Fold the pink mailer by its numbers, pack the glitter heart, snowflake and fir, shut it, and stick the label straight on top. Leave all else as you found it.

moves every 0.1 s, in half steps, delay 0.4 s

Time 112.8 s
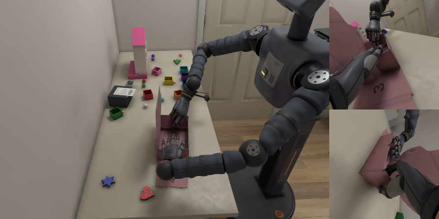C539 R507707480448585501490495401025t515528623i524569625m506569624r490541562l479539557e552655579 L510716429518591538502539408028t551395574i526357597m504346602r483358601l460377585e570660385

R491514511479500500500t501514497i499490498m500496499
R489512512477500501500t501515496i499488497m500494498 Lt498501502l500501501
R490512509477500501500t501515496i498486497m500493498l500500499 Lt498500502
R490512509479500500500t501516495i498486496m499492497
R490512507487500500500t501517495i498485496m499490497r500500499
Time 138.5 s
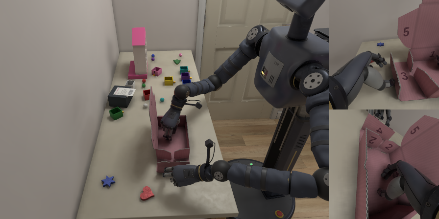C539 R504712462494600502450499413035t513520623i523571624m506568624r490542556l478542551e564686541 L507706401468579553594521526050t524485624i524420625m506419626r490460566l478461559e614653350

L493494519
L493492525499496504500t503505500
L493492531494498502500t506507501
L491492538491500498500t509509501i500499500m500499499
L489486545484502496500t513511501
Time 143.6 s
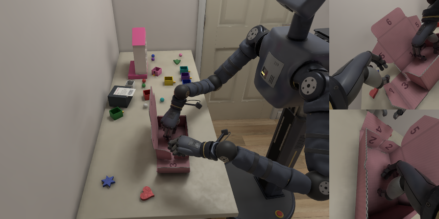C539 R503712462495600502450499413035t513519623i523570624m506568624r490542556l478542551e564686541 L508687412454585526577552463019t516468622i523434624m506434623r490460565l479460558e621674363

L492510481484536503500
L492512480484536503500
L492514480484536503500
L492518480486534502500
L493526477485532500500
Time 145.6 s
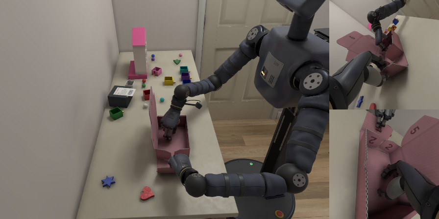C539 R503712462495600502450499413035t513519623i523570624m506568624r490542556l478542551e564686541 L509703404471588536510541409003t516459621i523440624m506441623r490460565l478461559e598670367

Lt504473484i498512494r500500497l500499498
Lt505471484i498515494m499518491l501499498
Lr500500497l501499498
Lt505471483i499516493m499519490r500499497l500499498
Ll500500498
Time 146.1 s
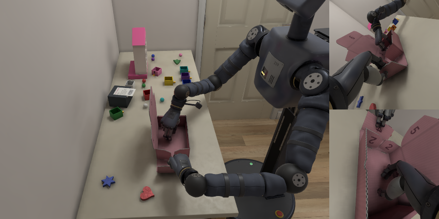C539 R503712462495600502450499413035t513519623i523570624m506568624r490542556l478542551e564686541 L509703404471589536510541409000t516456620i522444623m506442623r490460562l479461556e598670367

L491504498
L491496505493498498500i496515493r499499499l500499499
L491488511484498496500
L490482516480500496500
L491480517480500496500m501520489r500499499
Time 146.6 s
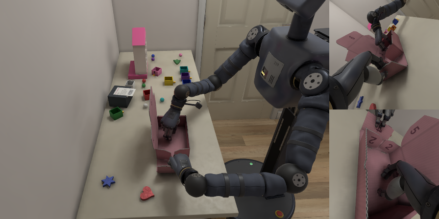C539 R503712462495600502450499413035t513519623i523570624m506568624r490542556l478542551e564686541 L509703404471588536510541409000t515455621i524445623m504442624r490459557l479459552e598670367

L489482518480498496500
L489482520480498498500
L490482524480500498500
L491482526480500496500
L492484530477498494500
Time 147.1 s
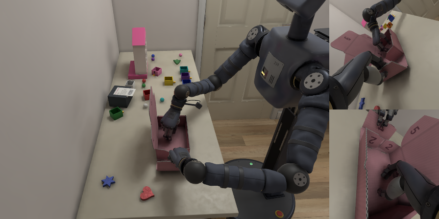C539 R504712462495600502450499413035t513519623i523570624m506568624r490542556l478542551e564686541 L509699406473593524510528405000t515455621i523445623m505442624r490458556l478458551e598667365

L491484532478498496500
L491484534478500496500
L491486534475500495500
L490488536475500495500
L491490538478500496500
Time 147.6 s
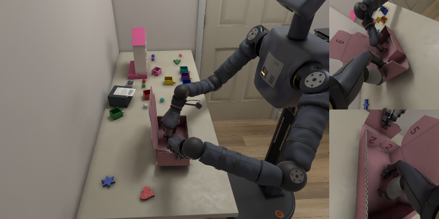C539 R503712462495600502450499413035t513519623i523570624m506568624r490542556l478542551e564686541 L509694412475597505511508401000t515455621i523445624m507442624r490458556l478458551e593663364

L491492538482500495500
L491496540484500496500
L490500543487498498500
L491502538489498497500
L490502524493500498500
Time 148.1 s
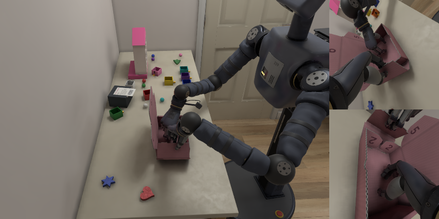C539 R503712462495600502450499413035t513519623i523570624m506568624r490542556l478542551e564686541 L509689421477596484511486402000t515455621i523445624m507442624r490458556l478458551e584659368

L492504509
hold
hold
L494504466515498500500
L495506437528498502500t507472483i497516492m497521487r500499500
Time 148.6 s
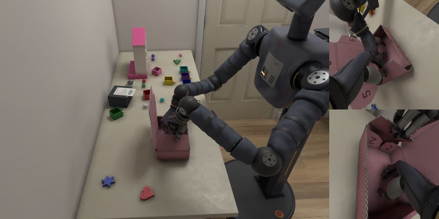C539 R503712462495600502450499413035t513519623i523570624m506568624r490542556l478542551e564686541 L508687431478593472511474404000t515455621i523445624m507442625r490458556l478458551e577657374

L495512422535498504500
L496520426537500504500
L495526435537500504500
L496528445537500504500t505478488i497512494m498516491
L494522460526498503500t501492497i499504499m499506498
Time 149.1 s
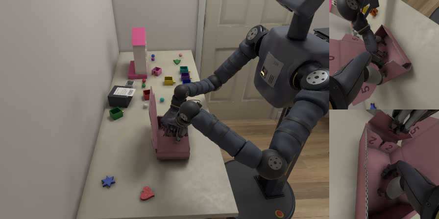C539 R503712462495600502450499413035t514520623i523571625m506568624r490542556l478542551e564686541 L509687425477595481512483402000t515455621i523445624m507442624r490457556l478458551e582658370

L493514477515498502500t500501500i500499500m500499500
L493502490t500502500i501498500m500498500
L492492494501500498500t500499499i500500499m500500499
L492478494t500500499i500499500m500499500e495482491
L494468494t500507500i500495500m500495500r500501501l500500501
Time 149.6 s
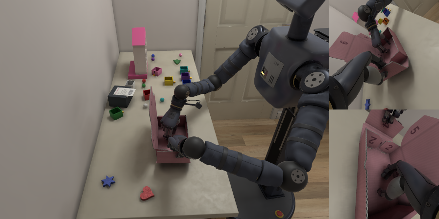C539 R503712462495600502450499413035t513519623i523570624m506568624r490542556l478542551e564686541 L509692411474596511512515402000t516456621i523444624m507442624r490457556l478458551e595663364

L494460494t500519502i501484501m500486500r500502503l501502503
L493462492t500513503i500491501m500494500r500501503l500501503
L492478473505490496500t500515502i500488501m500490500r500501506l500502505
L491500457508478493500t500515502i500488501m499489501r500501505
L490512459512472490500i500491501m499490501r500500503l500500503
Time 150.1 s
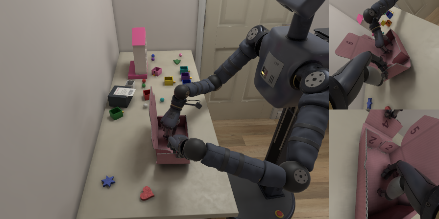C539 R503712462495600502450499413035t513519623i523570624m506568624r490542556l478542551e564686541 L509687409474595514512517402004t515459621i524441624m507438625r490457556l478458551e595660362

L489514470513468488500i500496500r500500502l501500502
L489514478513466488500m500499500r500500502
L490516482514466490500
L490516482514466490500l500500501
L490516482514466490500r500500501
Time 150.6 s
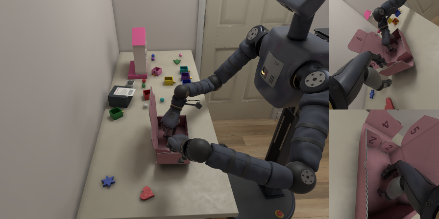C539 R503712462495600502450499413035t513519623i523570624m506568624r490542556l478542551e564686541 L509681403475596515525522406048t515484625i524420626m506421626r490459563l478461557e597658359

L491516484514468490500
L491516484514468490500
L491516484514466490500
L490516486514466490500
L490518486513468488500
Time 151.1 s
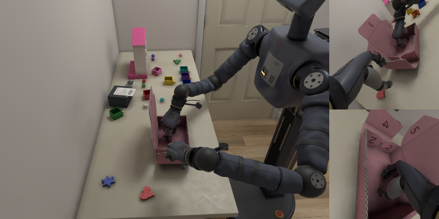C539 R503712462495600502450499413035t513519623i523570624m506568624r490542556l478542551e564686541 L508684398479596520555529422052t515487625i524420625m506420626r490459566l479461559e604660357

L490518488513468488500
L492518488514466490500
L492518488514466490500e520494492
L492520488514466490500
L490520488514466490500
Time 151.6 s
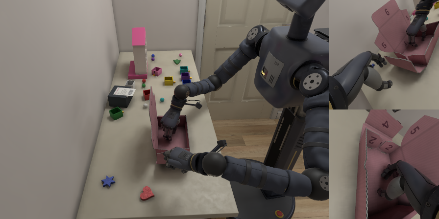C539 R503712462495600502450499413035t513519623i523570624m506568624r490542556l478542551e564686541 L508687395481595526579530446052t515487625i524420625m506420626r490459566l478461560e610661356

L490520488513468488500
L490520488513468488500
L490524488514466490500
L490528488514466490500
L491536490512470490500
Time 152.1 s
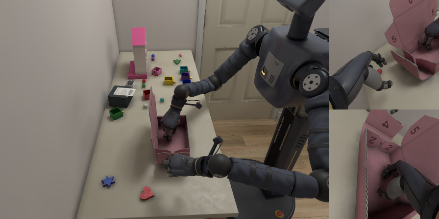C539 R503712462495600502450499413035t513519623i523570624m506568624r490542556l478542551e564686541 L507690392481593532594527477052t515487625i524420625m506420626r490459566l478461560e615660354

L492544494510476491500
L493532496505486494500
L493516496
hold
hold
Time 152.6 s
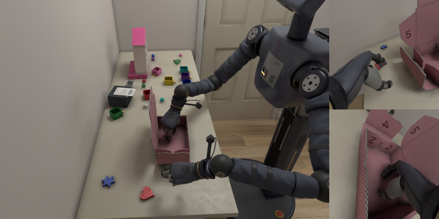C539 R503712462495600502450499413035t513519623i523570624m506568624r490542556l478542551e564686541 L507696390480591537598519509052t515487625i524420625m506420626r490459566l478461560e617663355

L492524528502492499500
L492544557505484503500
L495548573509482508500
L496538568508484514500i500499500m500499500
L496522564506486519500
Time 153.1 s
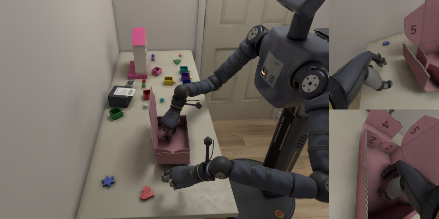C539 R503712462495600502450499413035t513519623i523570624m506568624r490542556l478542551e564686541 L507699389479590537597516515052t515487625i524420625m506420626r490459566l478461560e618665357

L498502557501490523500t500503500i500497500m500497500
L497484547496494520500
L496474537493496517500t500505500i500496500m500497500
L495472533487496512500t500505499m500497500
L498474534480500508500t500506499i500496500m500496500
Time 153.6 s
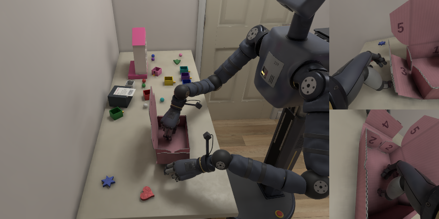C539 R503712462495600502450499413035t513519623i523570624m506568624r490542556l478542551e564686541 L507707406465585539592525530052t515487625i524419625m506419626r490459566l478461560e622680370

L498474536476502509500t500506499
L496478537476506511500t501505500m500498500
L495488531477516507500
L490496522480528502500
L489502514485534498500t503501500
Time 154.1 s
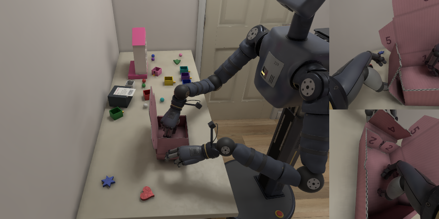C539 R503712462495600502450499413035t513519623i523570624m506568624r490542556l478542551e564686541 L508700417451582529586541530063t514493624i524414625m506414626r490459566l478461560e625689381

L490506509491536497500t503499500
L490506509493538496500t503498500
L492506509493538498500t502498501m500501500
L492504509494538500500t502498501
L495506510494538500500t502497501
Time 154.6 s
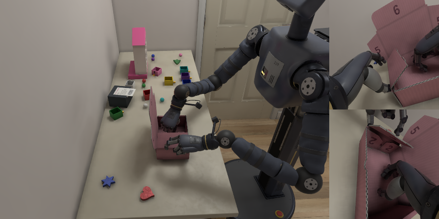C539 R503712462495600502450499413035t513519623i523570624m506568624r490542556l478542551e564686541 L508696424450583522586551505069t513497624i524413625m506412625r490459566l478461560e621685376

L495506510494538500500t502491500i499504500m500503499r500500499l500500499
L494506508496538499500t502482499i499509500m500508499r500500497l500500497
L493506504498532499500t503470495i499514499m500513497l501500497
L494506502497524497500t503473495i499513499m500512498r500500497
L495508506497520497500t503489499i500504500m500503500r500500497l501499498e473466494
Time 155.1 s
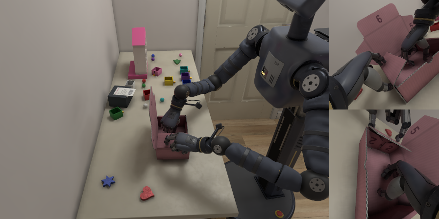C539 R503712462495600502450499413035t513519623i523570624m506568624r490542556l478542551e564686541 L508696428459586532582550470066t514494625i524413625m506413626r490459566l478461560e612667360

L493508511496526499500t503498500i500499500m500497501r500500498e485504507
L493510512495534497500t503506501i501494500m500493501r500500501l500500501
L495514512495538497500t503512501i501493500m500493501
L497516511495540497500t502514501i501493500m500494501r500500502
L497516509495540497500t502510501i500497501m500498502r500500502l500500502
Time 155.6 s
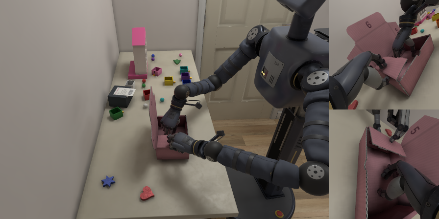C539 R503712462495600502450499413035t513519624i523570624m506568624r490542556l478542551e564686541 L509696428468587537571548448031t512473623i523427625m506427623r490459562l479460556e602648352

L495516504494540500500t501504500r500500502
L494518502492538500500t500496500i500501500r500500502l500501502
L492518500490538501500t500489499i500504499m500503499
L489520499489536503500r500500499l500500499
L487520500486532510500m500504499e464494519
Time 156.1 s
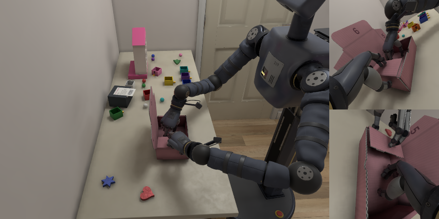C539 R503712462495600502450499413035t513519623i523570624m506568624r490542556l478542551e564686541 L509698430481590540549544425056t515488624i524417625m506417625r490459564l479460557e597655357

L484522501482524518500t500495500i500502500m500504499r500500498
L482524501480516525500t500496500i500502500m500505499
L482522501480508529500t500496500i500504500m500504500
L485518500477500528500t500496500
L487514500477496526500t499495499i500504500l501500499
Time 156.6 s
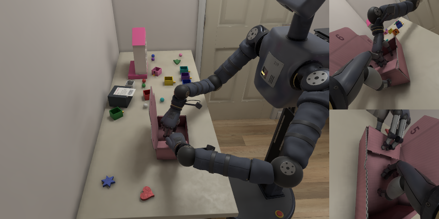C539 R503712462495600502450499413035t513519623i523570624m506568624r490542556l478542551e564686541 L509701431489593536519537409045t515481624i524421625m506420625r490459564l478461558e588656364

L487512498477496526500t499495499i499504500m500501500
L487514498478498525500t499494499i499504500m500502500
L487516498480498525500t500494500i500504500m500503500
L489520497482498522500t500493499i500505499m500503499r500500499
L489522497483498520500t500492499i500506499m500504499e506492492
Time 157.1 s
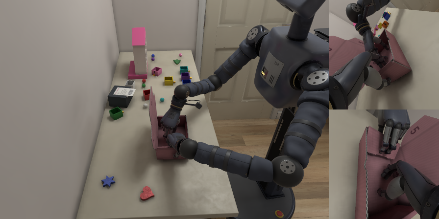C539 R503712462495600502450499413035t513519623i523570624m506568624r490542556l478542551e564686541 L506705430468593518506521402038t516478624i524424625m506425625r490460563l479461557e589655363

L491520497488498514500t500491498i499506499m500504499l500499499
L493518496494500506500t500491498i499506500m500504500
L494518494504500501500t500490498i499506500m500504500r500500499
L495516491515500500500t500488497i500506499m500504499
L494514487521500500500t500486496i500507498m500504499l500500499
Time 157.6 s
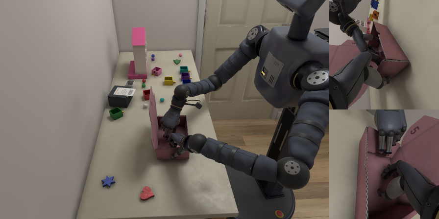C539 R504712462495600502450499413035t513519623i523570624m506568624r490542556l478542551e564686541 L504707430447585501505504400028t515472623i524429624m506429624r490459562l479461557e591653360

L492514488525500499500t501486496i500508498m500504499
L492514488527500498500t501485496i499509498m500504499
L494512487527500498500t501485496i499509498m500505499
L493512490521500500500t501484495i499510497m500507498
L491512492t501483495i498511497m499509497r500500499l500500499
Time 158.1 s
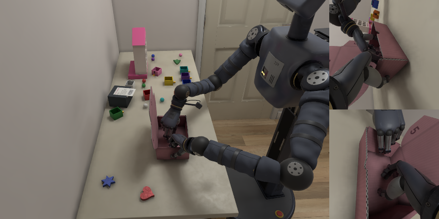C539 R504712462494600502450499413035t513520623i523571625m506568624r490542556l478542551e564686541 L504707429443582505504510401020t515469623i523433625m506435623r490458560l479460555e593654359

Lt501482494i498512497m499510496
Lt502482494m499511496
Lt502481493i498513496m499512495
Lt502479492i498513496m499513495
Lt502478492i498514496r500500499
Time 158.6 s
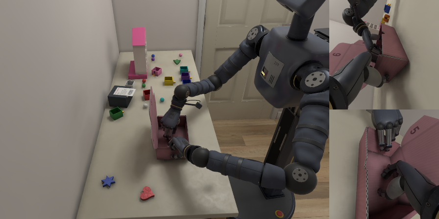C539 R504712462494600502450499413035t513520623i523571625m506568624r490542556l478542551e564686541 L504707428442579519504527404016t515466623i524434625m507435624r490458561l478460555e598660360

Lt503477491i499514495m500513494l500499499
hold
Lt503475490i498515495m500514494r500500499
Lt503475489m499515493r500500499
Lt504474489
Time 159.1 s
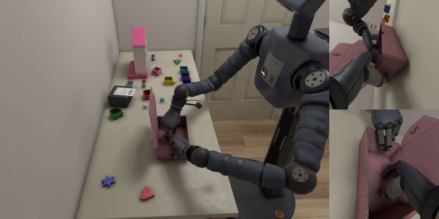C539 R504712462494600502450499413035t513520623i523571625m506568624r490542556l478542551e564686541 L504707428442579519504526404014t515465623i523436625m506436624r490458560l478460554e598660360

Lt504474488i497516494m499516492r500501499l501500499
L493510498499500498500t504473488r500501498
L492512502488498495500t504472487i498517493m499517492
L494514508475498495500
L494516508469500495500t505470485m498516491r499500499
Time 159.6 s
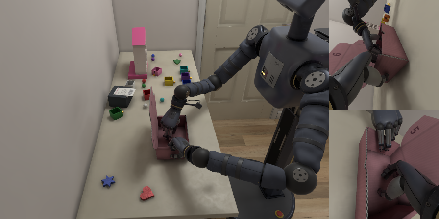C539 R504712462494600502450499413035t513520623i523571625m506568624r490542556l478542551e564686541 L504707428442579519504526404012t515464623i524437625m506436624r490457559l478459553e598660360

L495516510469500495500
L497516509471500494500t505468484i497516494m499516492l500500499e468476505
L496516507477500494500e475482506
L497514503501502496500t505466483
L498514499522502497500t505464481m497514493r500499499l500499500
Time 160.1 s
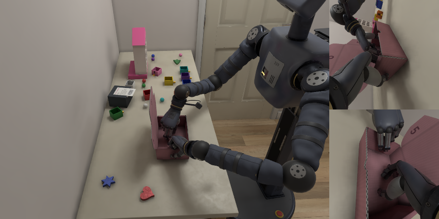C539 R504712462494600502450499413035t513519623i523570624m506568624r490542556l478542551e564686541 L504707428443582506506511401006t515462622i524441624m507440623r490458556l479459552e594654359

L497512497531500499500
L495510497534500500500
L493508496535500500500
L493508496534500500500t508465481m500516491
L493508498521500500500
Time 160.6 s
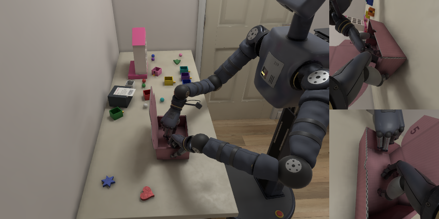C539 R504712462495600502450499413035t513519623i523570624m506568624r490542556l478542551e564686541 L504708428443582499505503400004t514462623i523443624m508443622r490457556l478459551e591651358

L492508500510500499500
Lm498518489l500500499
hold
L492508500503502495500t508469484i497511495m499516490
L489510499504504486500t508473487i498508496m503513492
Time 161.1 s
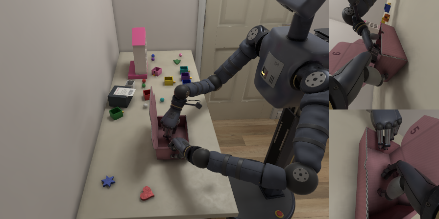C539 R504712462495600502450499413035t513519623i523570624m506568624r490542556l478542551e564686541 L504708427442579519505527404004t513461623i523444624m507441624r490456557l478458551e598659359

L487516498506506477500t507477490i499506497m504511493l501500500
L485522498505508469500t507479491i499506497
L487526498505508467500t506481493i499505498m501511494
L489528499t504480492m501506497
Lt504481492m501505498
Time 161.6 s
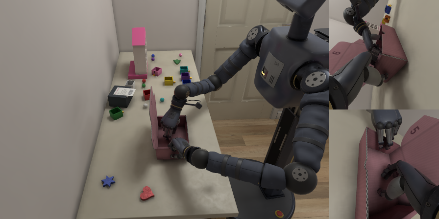C539 R504712462494600502450499413035t513520623i523570624m506568624r490542556l478542551e564686541 L504707427446581521505528404004t513462623i522444623m502441624r490456556l478458551e597659360

L491530498502500491500t504482492i500504498
Lt504483493
Li499504499
hold
Lm499505498
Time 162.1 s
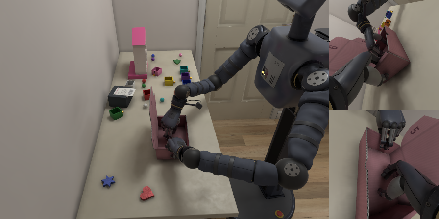C539 R504712462494600502450499413034t513520623i523571625m506568624r490542556l478542551e564686541 L504707427459588525504529404005t514462623i523443623m506441623r490456556l478458551e591657362

Lt504484494
hold
Lt504485494i500503498
L490532501500502487500t503488496i500502499m500503499e485500511
L487536500502504479500t503490497i500501500m500502499e474498516
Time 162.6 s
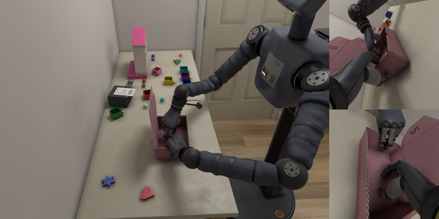C539 R504712462494600502450499413034t513520623i523571625m506568624r490542556l478542551e564686541 L504707427459588525504529404005t514462623i522443624m506440623r490456556l478458551e591657362

L487540500501504477500t503492497i500501500m500502499
L488542502498502480500t503493498i500500499m500501500
L488546502497502482500i500500499
L489548499499502484500t503493498
L489550499499502484500t503494498
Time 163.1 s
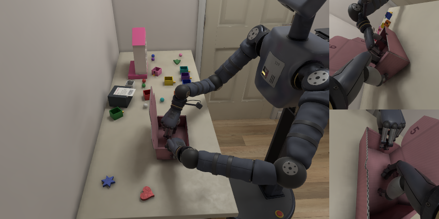C539 R504712462494600502450498413034t513520623i522571625m506568624r490542556l478542551e564686541 L504708427464589526504529404006t513462623i523442624m506440624r490456556l478458551e589656363

L489552499499502484500m500501499
L489554499i500500501
Lt503494499
hold
hold
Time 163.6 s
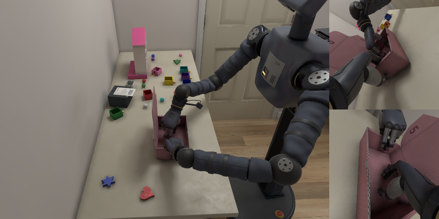C539 R504712462494600502450498414034t513521623i522572625m506568624r490542556l478542551e564686541 L504708427469592526504528404007t513463623i523441623m506440624r490456556l478458550e586656364

L492542500496496495500
L494528502493494504500t502495499
L493516504489496505500t500499500m500501500
L494502506487498498500t499501500i500499500m500499500
L494492508484500490500t499503500i500498500m500498500
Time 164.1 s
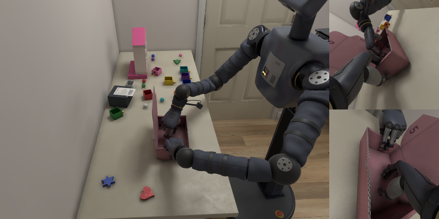C539 R504712462493600502450498414034t513521623i522572625m506568624r490542556l478542551e564687541 L504708427469592526503528404007t514463623i523441624m506440624r490456556l478458550e586656365

L492482507481502485500t499500500i500499500m500500499
L489466505478502477500t500500499i500499500m500499500
L488452502479502471500t500502499i500496500m500496500e446442516
L487438500484502469500t501511500i500490501m500490502r500502504l500502504
L487434500491500471500t501513501i500490501r500501503l500501503
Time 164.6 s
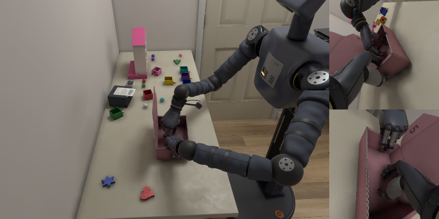C539 R503712462495600502450499413034t513520623i523571624m506568624r490542556l478542551e564686541 L504706428467593514505516401012t513466624i523440624m506438624r490457556l478458550e587652362

L489460499496500480500t501509501r500502506l501502505
L491490498i501497500r500501504l501501503
L493506498t501500500r500500504
Lm500499500r500500502l500500502
L494502494500498500500r500500502
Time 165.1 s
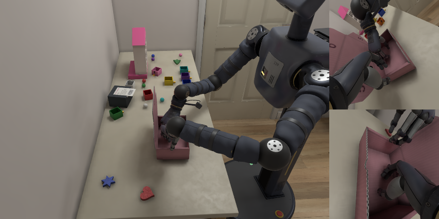C539 R503712462495600502450499413034t513520623i523571625m506568624r490542556l478542551e564686541 L503691428489599500506500400033t514477624i523430625m506429625r490458559l478459553e575639366

L499486477502488499500r500500502l500500502
L505468461506478500500r500500502
L505466455509470502500r500501501l501500501
L504474457508464500500r500501501l501500501
L499482463508462500500e544484466
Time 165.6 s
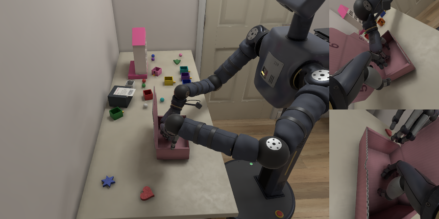C539 R503712462495600502450499413035t513520623i523570625m506568624r490542556l478542551e564686541 L504690427491600499507500400035t515479624i524428625m506428625r490459564l478461558e574638367

L494486466510462499500e541486471
L492488467511462501500e538486474
L491492469509462502500e539488476
L489494472508462500500
L488496474510462499500
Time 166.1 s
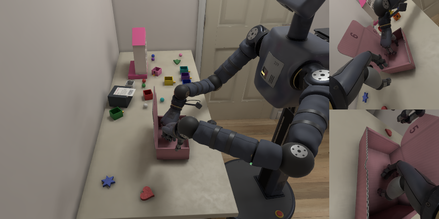C539 R503712462495600502450499413035t513520623i523570624m506568624r490542556l478542551e564686541 L506681417489599504537507407035t515479624i524428625m506428625r490460566l479461559e585634357

L486498475508462500500
L485500477509462502500
L483500478509462502500
L482502481510462499500
L478504482510462499500
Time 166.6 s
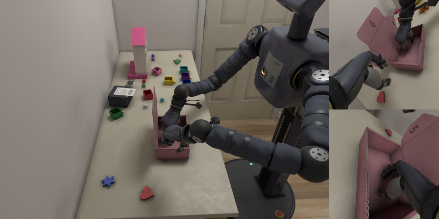C539 R503712462495600502450499413035t513520623i523570624m506568624r490542556l478542551e564686541 L505677410486599508567515427035t515479624i524428625m506428625r490460566l479461559e594631351

L476506484508462500500
L476508484509462502500
L473510487509462502500
L469512488508462500500
L466516491510462499500
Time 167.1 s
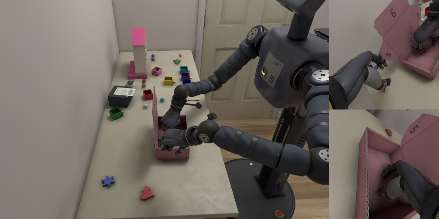C539 R503712462495600502450499413035t513520623i523570624m506568624r490542556l478542551e564686541 L502676405482598511587521456035t515479624i524428625m506428625r490460566l479461559e599630348

L463518495511462501500
L458522500509462502500
L448528509506470500500e459522525
L446532521504480499500
L464524534502488499500
